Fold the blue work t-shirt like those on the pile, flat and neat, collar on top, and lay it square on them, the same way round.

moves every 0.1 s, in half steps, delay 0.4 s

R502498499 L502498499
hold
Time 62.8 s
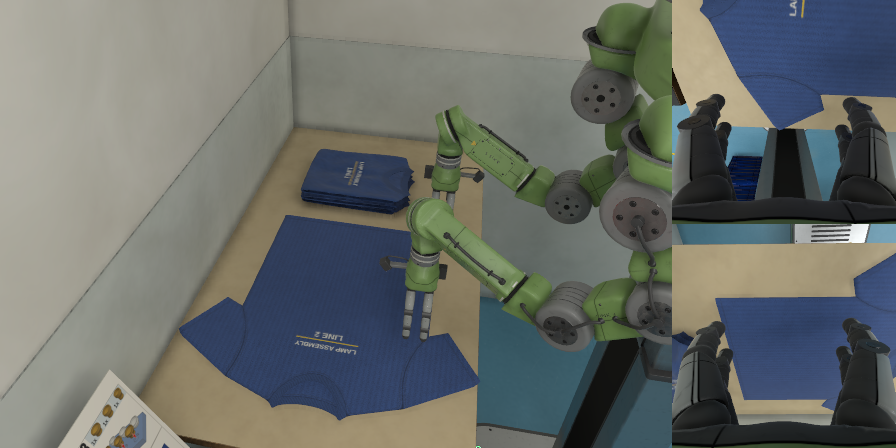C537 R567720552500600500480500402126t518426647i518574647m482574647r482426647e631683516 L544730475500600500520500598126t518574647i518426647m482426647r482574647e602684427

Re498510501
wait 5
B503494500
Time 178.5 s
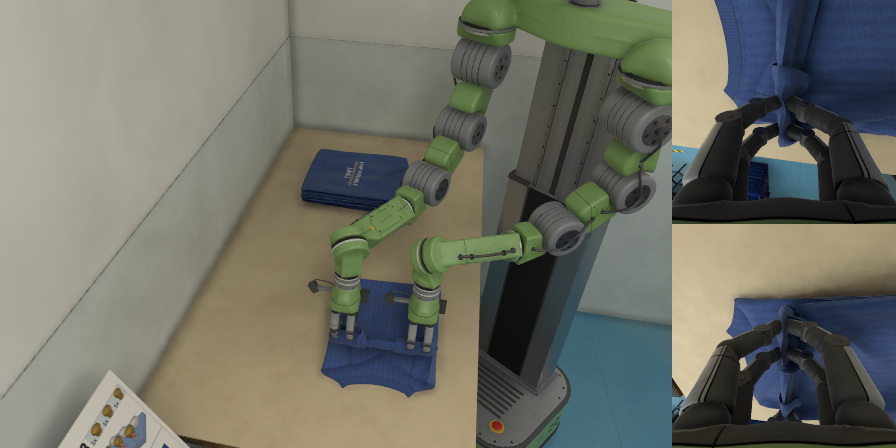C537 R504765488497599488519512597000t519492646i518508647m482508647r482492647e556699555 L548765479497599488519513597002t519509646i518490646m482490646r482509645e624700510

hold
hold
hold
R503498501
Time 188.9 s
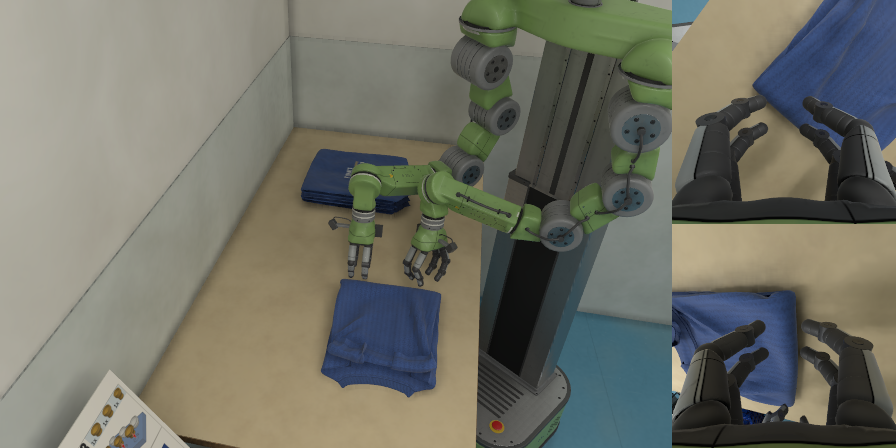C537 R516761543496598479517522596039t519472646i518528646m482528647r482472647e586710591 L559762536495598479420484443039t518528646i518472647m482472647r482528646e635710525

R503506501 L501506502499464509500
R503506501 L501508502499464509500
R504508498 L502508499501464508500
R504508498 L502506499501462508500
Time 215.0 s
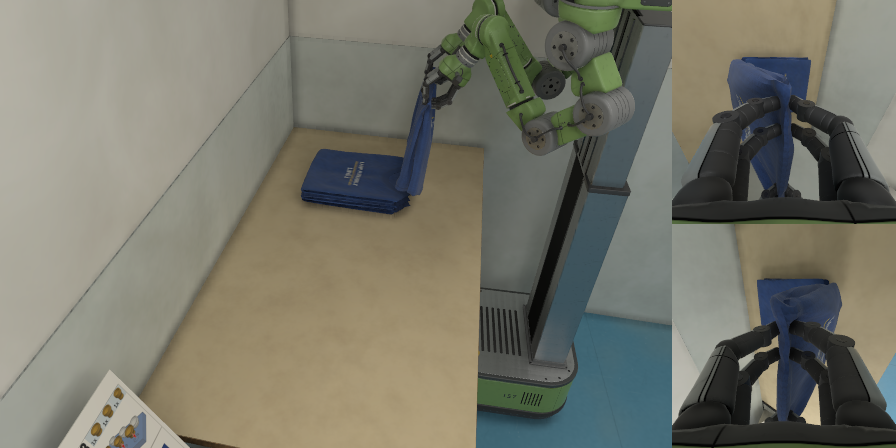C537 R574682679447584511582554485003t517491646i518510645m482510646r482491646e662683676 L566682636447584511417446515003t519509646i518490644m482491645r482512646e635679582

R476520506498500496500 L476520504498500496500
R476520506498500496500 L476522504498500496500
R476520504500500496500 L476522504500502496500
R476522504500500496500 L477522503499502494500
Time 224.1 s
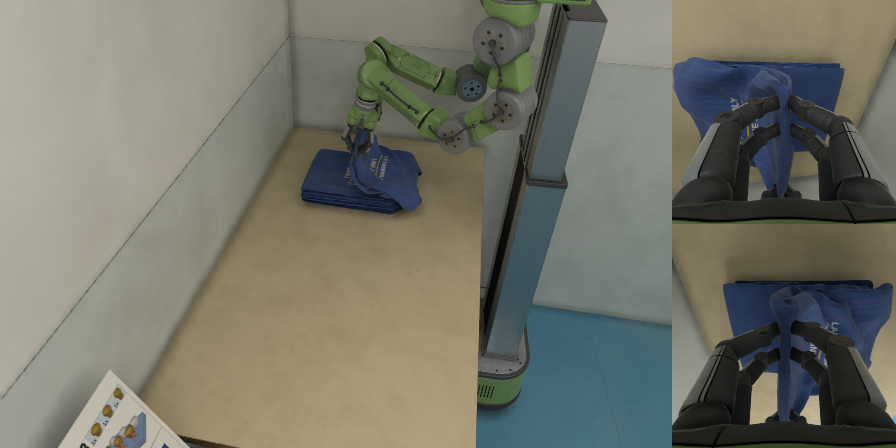C537 R523729689485599503597515481003t517492645i518511645m482510646r482491646e606690684 L515728646485599503403484519003t519508645i518489645m482491646r482511646e583687598

R476496504499500498500 L476498504501502497500
R476498506 L476498504501502497500
R476498506 L477498503499500498500
R476498504501500497500 L477498503499500498500
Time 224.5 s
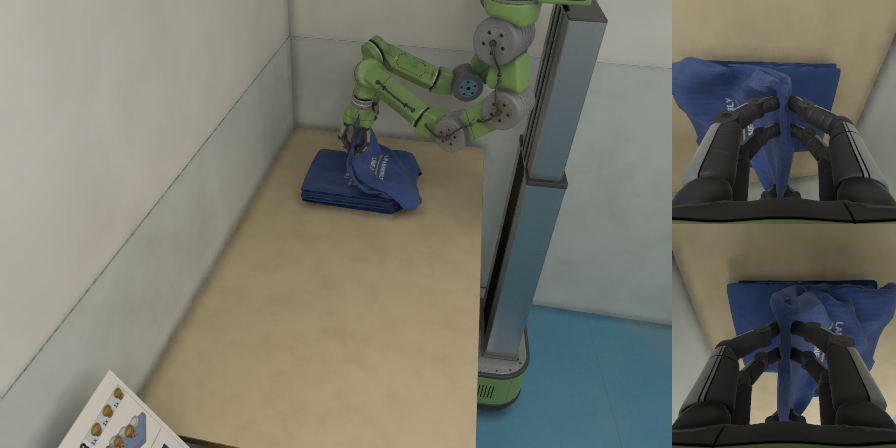C537 R520728690486599503597514481003t517492645i518511645m482510646r482491646e603689684 L512728647485599502403485518003t519508645i518489645m482491646r482511646e581686600

R477498503 L476498504
R477498503499500498500 L476498504501500497500
R476500504498500496500 L477500503500500496500
R476502504 L477502503498500496500
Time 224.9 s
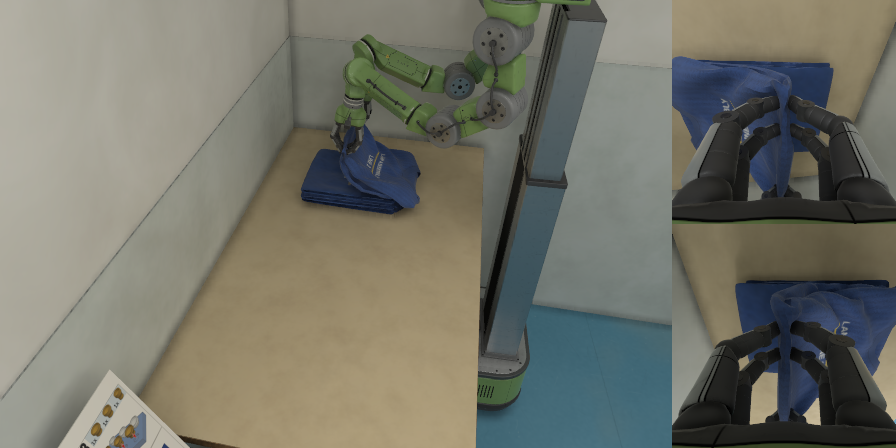C537 R515728691487599503597513481003t517492645i518511645m482510646r482491646e597688685 L506728648487599502403487519003t519508645i518489645m482491646r482511646e576685602

R476502504498500496500 L476504504498500496500
R476504506500502496500 L476504504500500496500
R478506505500502496500 L477506503500502496500
R481506502498500496500 L479506502498502496500
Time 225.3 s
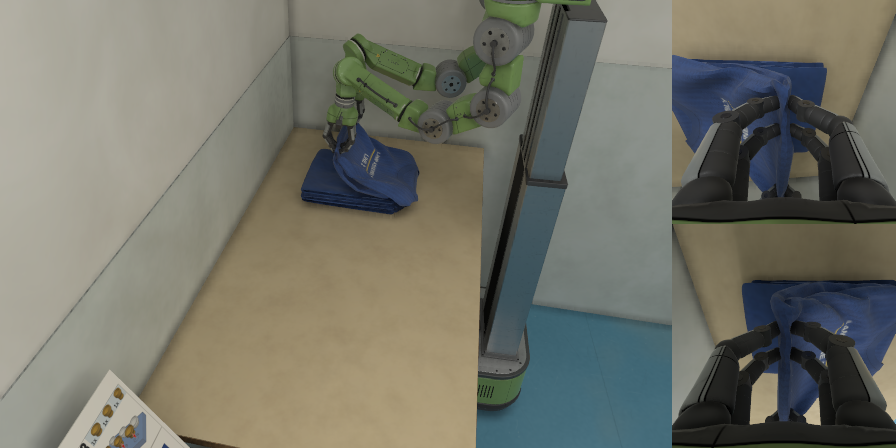C537 R509728692490599502598510481003t517492645i518511645m482510646r482491646e590687685 L501728649490599502402490519003t519508645i518489645m482491646r482511646e570683605

R483506501 L484506503
R487504501499500498500 L490504502501500497500
R494502501 L494502501
hold
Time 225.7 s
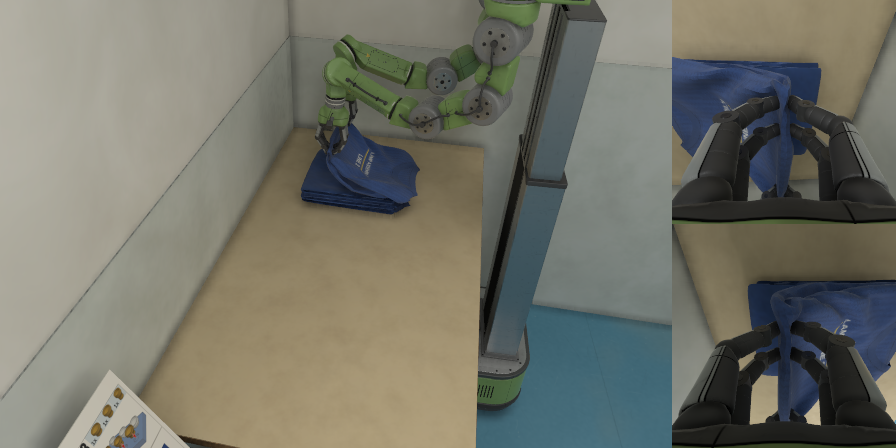C537 R504730693493600502598507481003t517492645i518511645m482510646r482491646e584685686 L495730650493600501402493519003t519508645i518489645m482491646r482511646e564681608

R502500499 L501500497
hold
hold
hold
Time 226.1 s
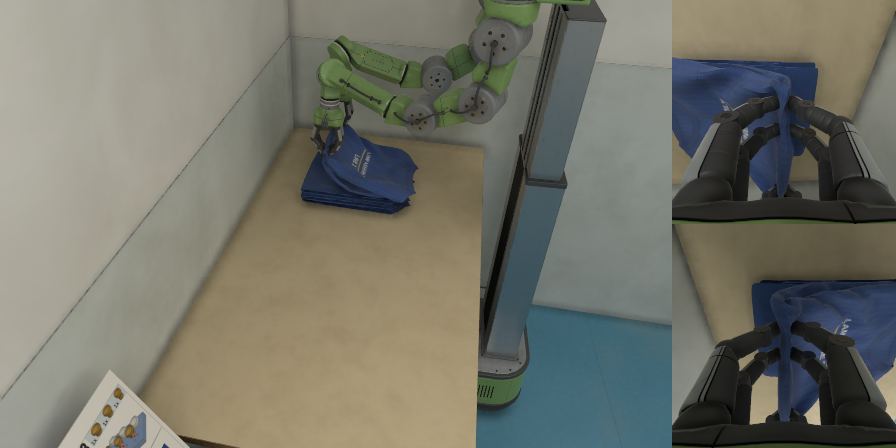C537 R501731694495600501598505481003t517492645i518511645m482510646r482491646e580684687 L493731651495600501402495519003t519508645i518489645m482491646r482511646e561680609

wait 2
R500498500 L500498500499500498500
R497500499499500498500 L497500499
R494502501 L494502501499500498500
R490500502501500497500 L490502502
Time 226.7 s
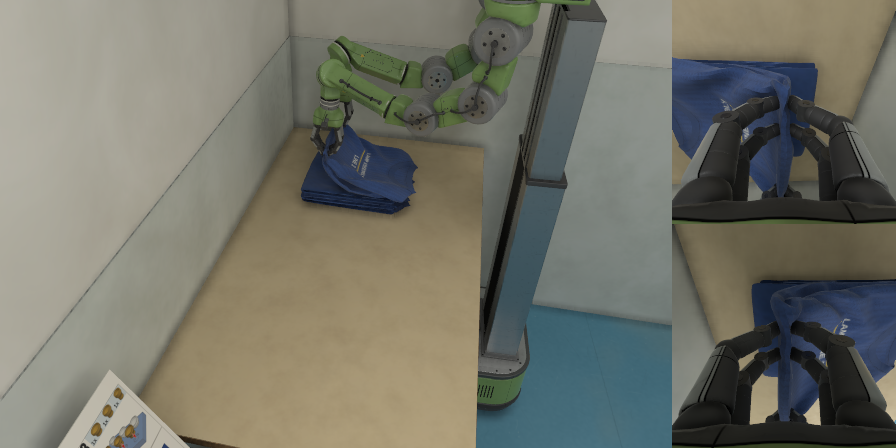C537 R501731694495600501598505481003t517492645i518511645m482510646r482491646e580684687 L492731651495600501402495519003t519508645i518489645m482491646r482511646e561680609

R487500501500500496500 L487502501500500496500
R486502502 L486502502
R488504503498500496500 L487502501498502496500
R490502502 L489502500498502496500
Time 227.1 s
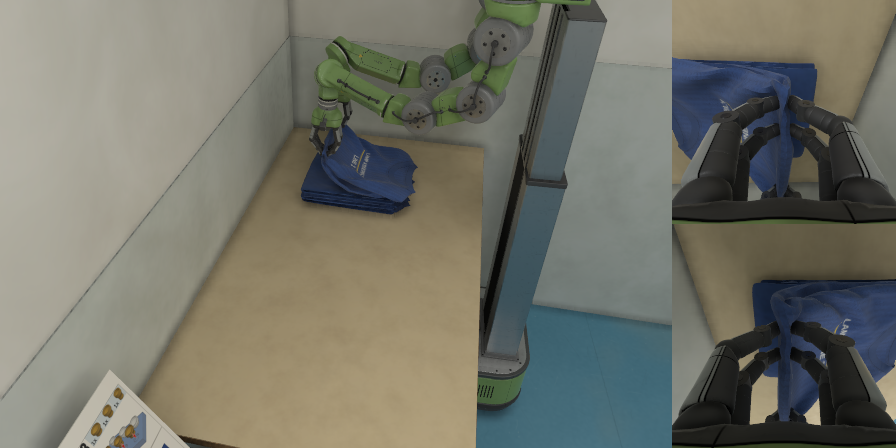C537 R500732694496600501598504481003t517492645i518511645m482510646r482491646e578684687 L491732651496600501402496519003t519508645i518489645m482491646r482511646e559679610

R494500501499502498500 L494500501
R496500500 L496500500
hold
L502498499
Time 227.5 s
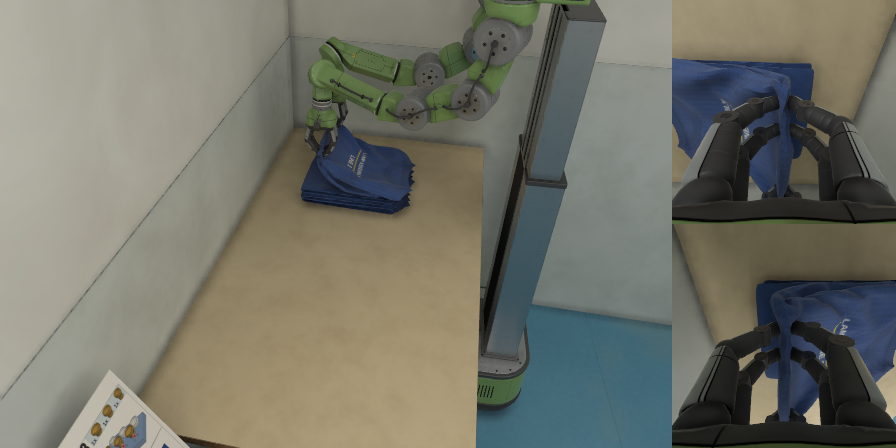C537 R496733695499600500598501481003t517492645i518511645m482510646r482491646e574682687 L488732652499600500402499519003t519508645i518489645m482491646r482511646e555677612

hold
hold
hold
hold
R502508499e494506501 L502508499e494506502
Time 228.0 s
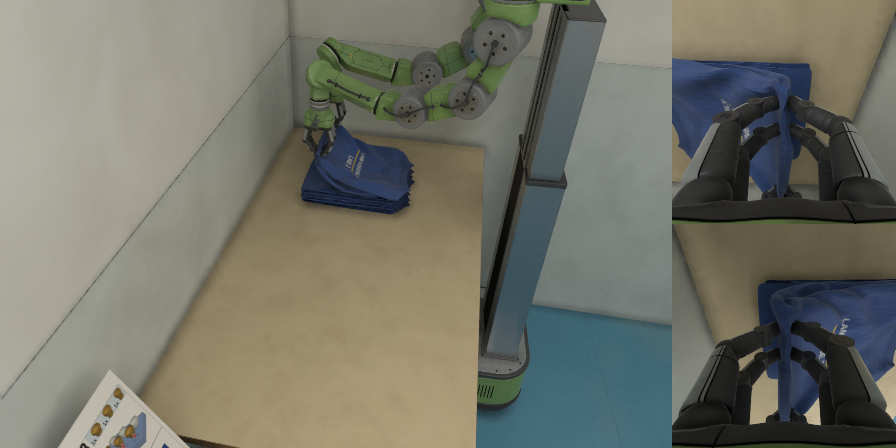C537 R495733695499600500598501481003t517492645i518511645m482510646r482492646e572681688 L487733652499600500402499519003t519508645i518489645m482491646r482511646e554676613

R502524499e494522501 L502524499e494522502
R502540499499500498500e494536501 L503540497e496536502
R502548499e496542500 L501548497e496542502
R502548499e497544499 L502548499e496542502
R504542498e497542499 L502542499e496542502
R504532498e497540499 L504534498e494540502
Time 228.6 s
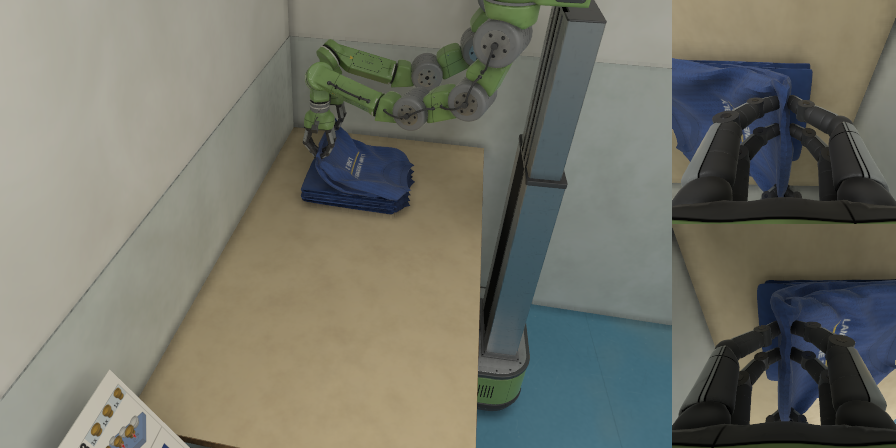C537 R495737695499600500598500481003t517492645i518511646m482511646r482492646e572686688 L487737652500600500402500519003t519508645i518489645m482491646r482511646e554680613

R504520498e496530500 L504520498r500465478e494530502
hold
hold
hold
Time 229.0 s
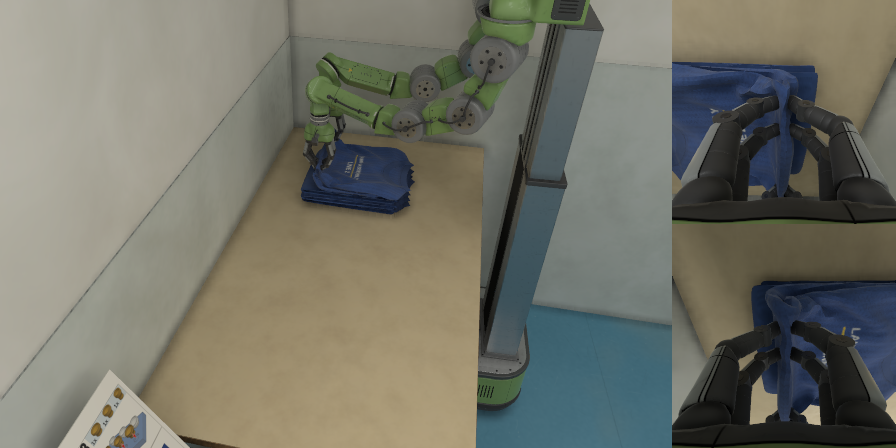C537 R495746695500600500598500481003t517492645i518511646m482511646r482492646e572693688 L487746652500600500402500519003t519508645i518489645m482491646r482511646e554688613

R502500499 L502502499499500498500
L501500497
hold
hold
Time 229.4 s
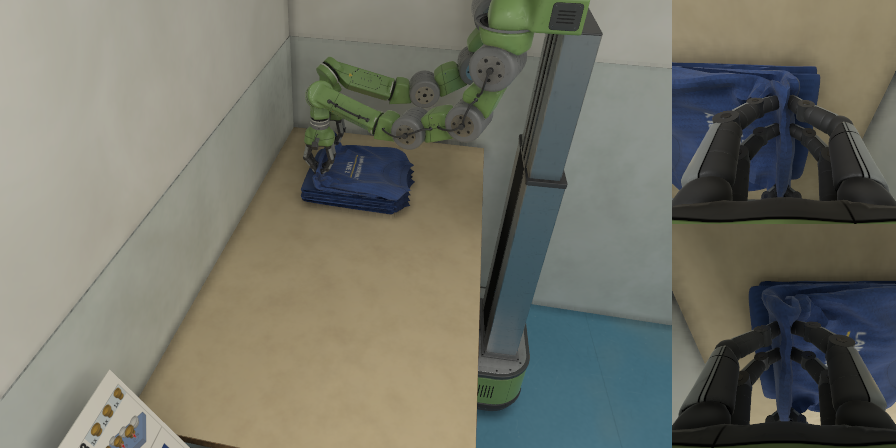C537 R495749695500600500598500481003t517492645i518511646m482511646r482492646e572697688 L487749652499600500402499519003t519508645i518489645m482491646r482511646e554692613

hold
R500502500 L500500500
R497504499502500499500 L498504501501500497500
R494506501501500497500 L494508501
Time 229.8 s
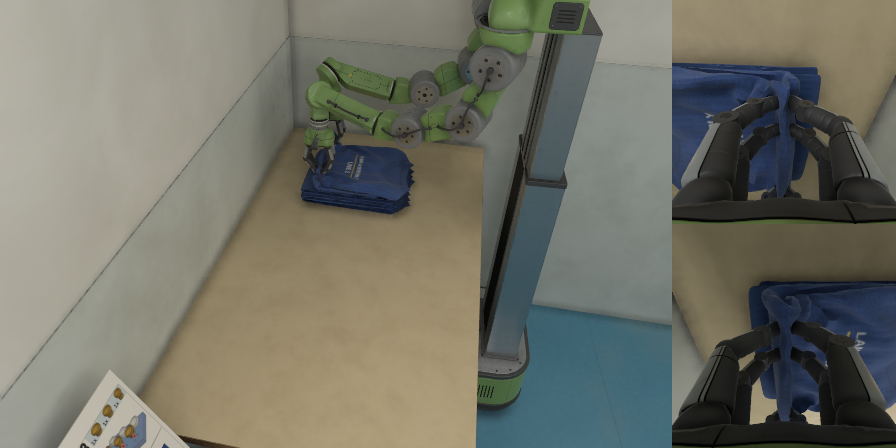C537 R495749695500600500598500481003t517492645i518511646m482511646r482492646e572697688 L487749652500600499402500519003t519508645i518489645m482491646r482511646e553692613

R490508502 L491510499499500498500
R488512503498500496500 L487512501498500496500
R486514502500500496500 L486514502500500496500
R486514502500500496500 L486514502500500496500
R487514501498500496500 L487514501500500496500
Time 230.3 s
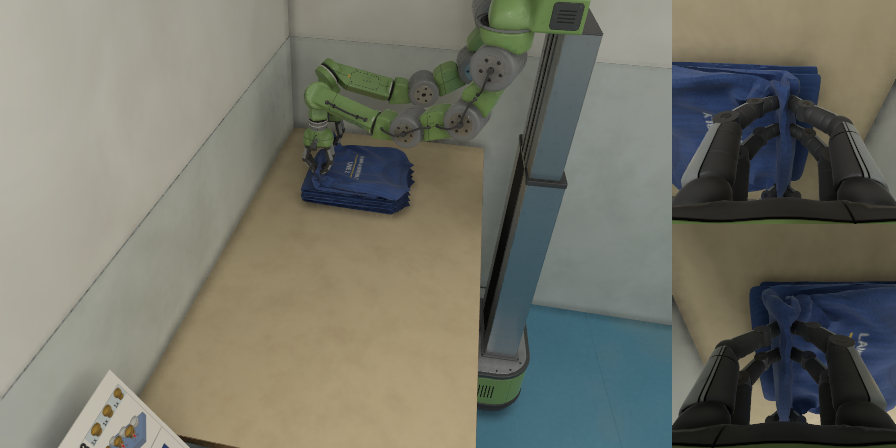C537 R494750695501600500598499481003t517492645i518511646m482511646r482492646e570696688 L486750652501600500402501519003t519508645i518489645m482491646r482511646e552691613

R486514504498500496500r500535477 L486514502500500496500
R486514504500500496500 L487514501500500496500
R488512503 L489512500498502496500
R489508500499500498500 L490510502
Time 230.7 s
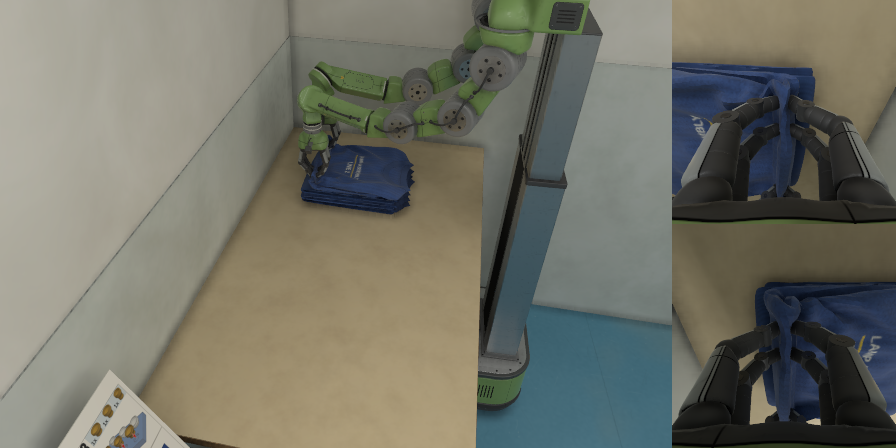C537 R491754696505600499598495481003t517492645i518511646m482511646r482492646e564694689 L482754653505600499402505519003t519508645i518489645m482491646r482511646e546688616

R494506501 L494506501499500498500
R496504502 L497504499
R500504500 L499502498
hold
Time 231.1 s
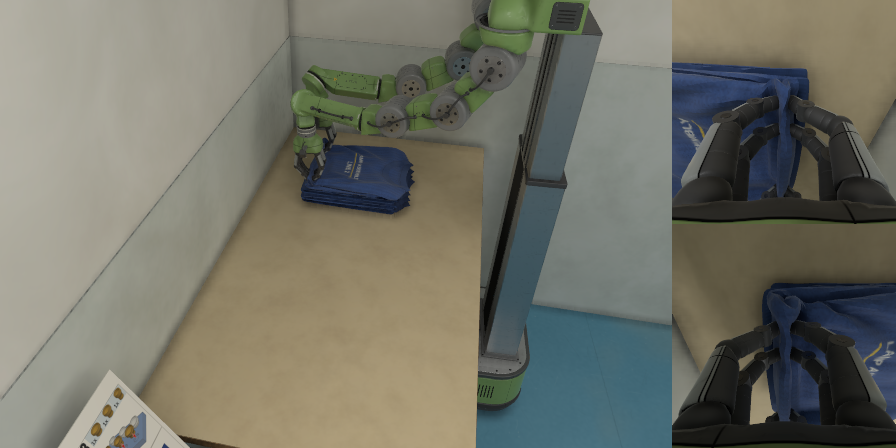C537 R488757697507600499598493481003t517492645i518511646m482511646r482492646e560692689 L479757653508600498402508519003t519508645i518489645m482491646r482511646e542684617

R502500499499500498500
hold
hold
hold
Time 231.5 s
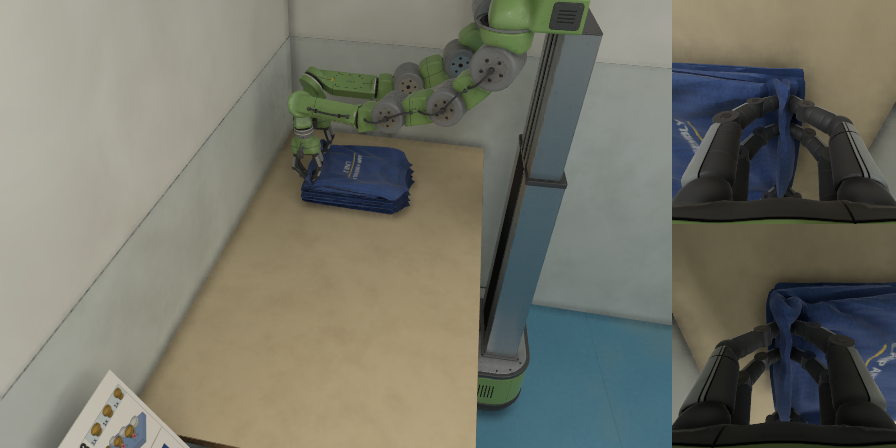C537 R486758697508600499598492481003t518492645i518511646m482511646r482492646e558691690 L478758654509600498402509519003t519508645i518489645m482491646r482511646e540682618

hold
hold
hold
hold
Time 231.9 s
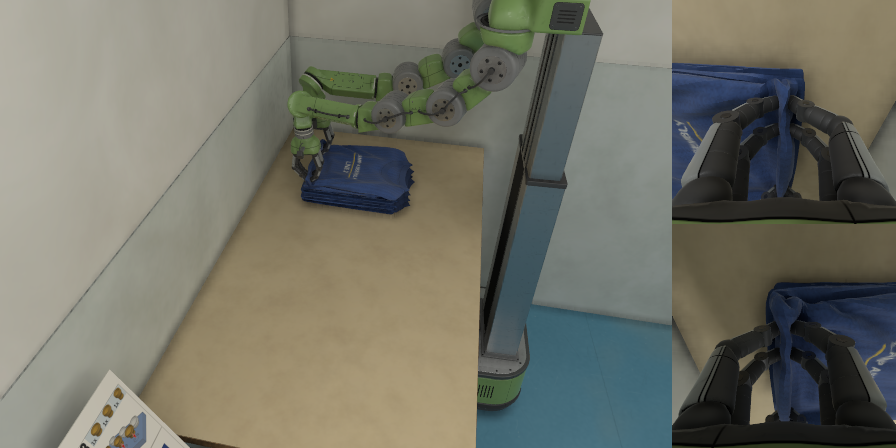C537 R486758697509600498598491481003t518492645i518511646m482511646r482492646e558690690 L478758654509600498402509519003t519508645i518489645m482491646r482511646e540682618

R500502500
R498502501t501519489i500471483m500469481r500530482 L497500499t499481489i500529483m500530481r500470482
R496500502t501502497i500490494m500489493r500509494 L496500500t499498497i500509495m500510494r500490494
R496500500t501483500i500512500m500512499r500485500 L496500500t499517501i500487501m500486500r500512500
R496500500t501478501i500520501m500519500r500478501 L496500500t499522501i500480501m500479501r500519501
R496498500t500478501i500523502m500523501r500476501 L496500500t500522501i500477502m500477501r500522501
R496498500t500488501i500518501m500516501r500484501 L497498499t500511500i500485501m500480500r500514501
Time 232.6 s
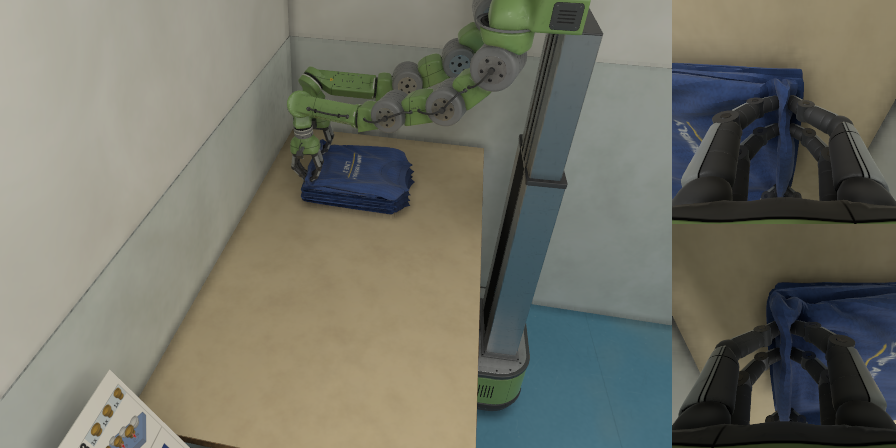C537 R486758697509600498598491482003t518492645i518511646m482511646r482491646e557690690 L478758654509600498402509519003t519508645i518489645m482490646r482511646e539682618

R497498499t500497500i500506500m500506500r500495500 L497496499t500503500i500494500r500505500
R498496501t500502500i500500501m500500501 L499498498t500498500i500499500m500499500
R498496501m500498500 L499498498i500501500m500504500r500499500
R496498500i500498500 L497496499r500499500
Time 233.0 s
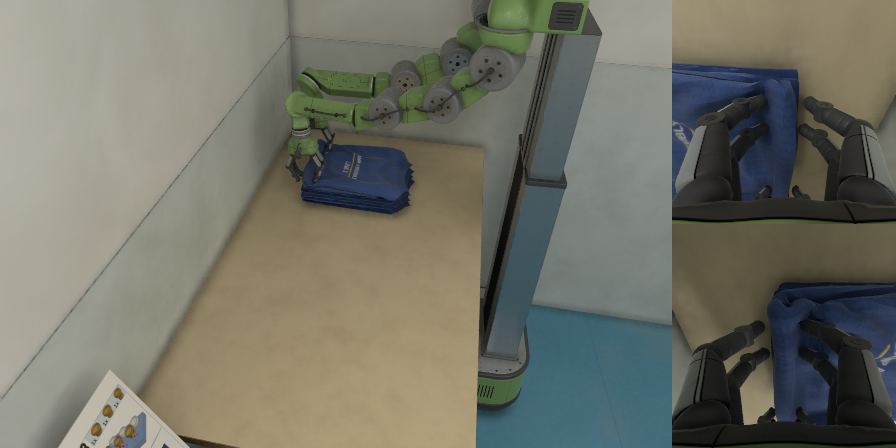C537 R484758697509600498598491482044t518469646i518529646m482529646r482471646e556689690 L476758654509600498402509519044t518531646i518471646m482471646r482529646e538680619

R496498500m500499500 L497498499
R496498500 L496498500i500501500
R497500499 L496498500
R497498499 L499498498m500502500
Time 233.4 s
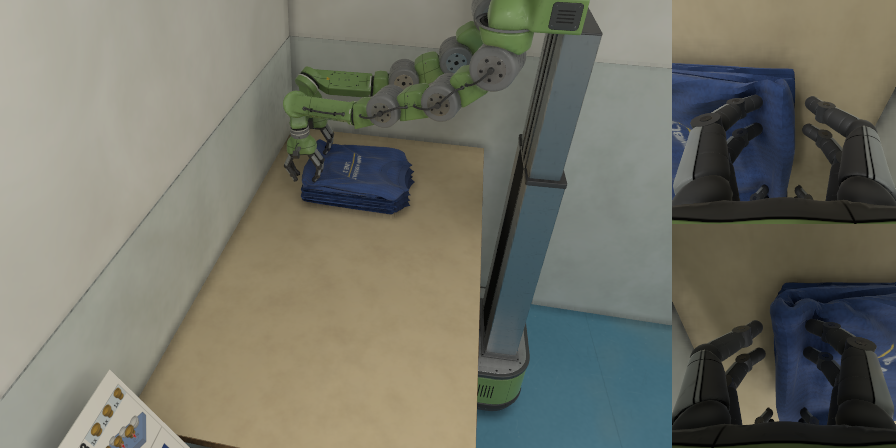C537 R483758698509600498598491481046t518469646i518532647m482531647r482469646e555688690 L475758654509600498402509519046t518531646i518468646m482467646r482531646e536679620

hold
R502498499 Lm500502501
Lm500502501
hold
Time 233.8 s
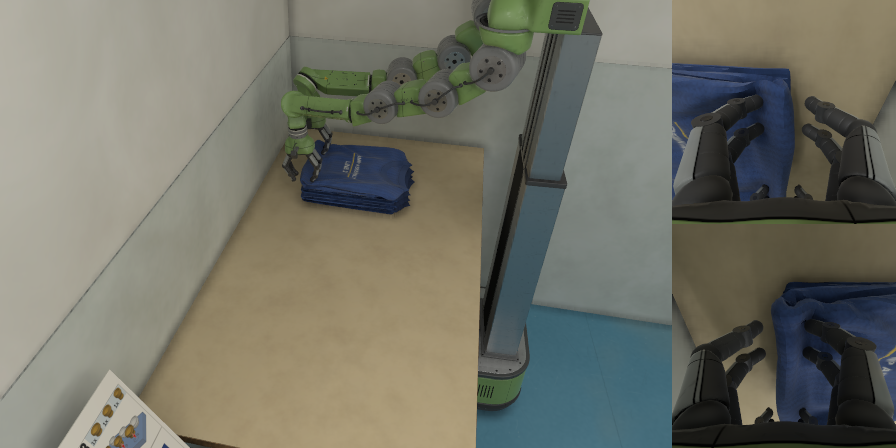C537 R482758698509600498598491481045t518470646i518531646m482531647r482469646e553687690 L473758655509600498402509519045t518530646i518469646m482468646r482531646e534676620

Lm500503500
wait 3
R504496498
hold
Lm500502499
hold
hold
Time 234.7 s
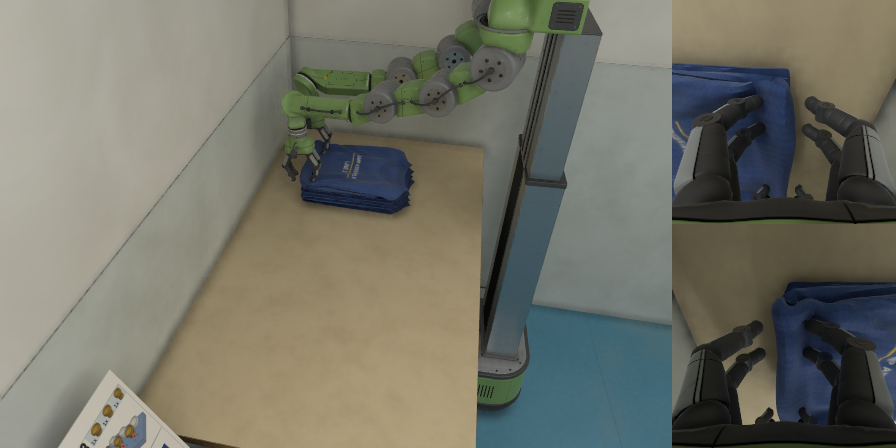C537 R482758698509600498598491481045t518470646i518531646m482531647r482469646e553687690 L473758655509600498402509519045t518530646i518469646m482469647r482531646e534676621

hold
hold
hold
Lm500501500
hold
hold
hold
Lm500501500
hold
hold
hold
Lm500501500
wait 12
Lm500500499
hold
hold
Lm500501500
hold
hold
hold
hold
hold
Lm500502501
hold
hold
hold
hold
hold
hold
Lm500501499
hold
hold
hold
hold
hold
hold
R504488498501500502500t500495500i500504500m500505500r500496500 L505486496t500505500i500496500m500496500r500504500
R506476498502500504500t500490500i500510500m500510500r500491500 L505476496501500502500t500510500i500490500m500489500r500510500
R507462497502500504500t500485500i500515500m500515500r500485500 L507464497502500504500t500515500i500485500m500483500r500515500
R510454498502500504500t500482500i500518500m500518500r500482500 L511456495502500506500t500517500i500482500m500481500r500518500
R514450496501500506500t500482500i500519500m500519500r500481500 L515450494501500506500t500518500i500481500m500481500r500519500
